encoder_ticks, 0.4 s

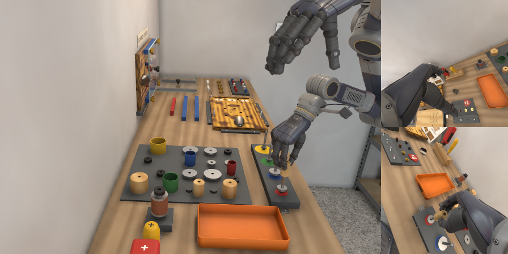R joints -2 -18 -10 126 2 -72 -8, 349 -122 119, 0 0 -100, 95 31 0, 16, tips 15 31 124, 24 62 125, 6 62 125, -10 43 56, -22 42 51. L joints -59 93 53 97 -75 -97 -33, 506 106 461, 0 0 -100, -100 0 0, 96, tips 15 12 123, 21 -106 124, 4 -106 125, -13 -107 122, -28 -104 102. Torso joints 736. Base. Camera 821 569 574, -24 -88 -41, -97 24 4
2027,1847,1940,3486,2069,1225,1959,16,15,31,124,24,62,125,6,62,125,-10,43,56,-22,42,51,1381,3101,2646,3148,1200,948,1678,96,15,12,123,21,-106,124,4,-106,125,-13,-107,122,-28,-104,102,736,0,0,2048

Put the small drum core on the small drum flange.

2027,1809,1950,3416,2075,1333,1942,2,16,45,120,23,55,123,6,56,122,-11,43,56,-22,42,51,1381,3101,2646,3148,1200,948,1678,96,15,12,123,21,-106,124,4,-106,125,-13,-107,122,-28,-104,102,736,0,0,2048
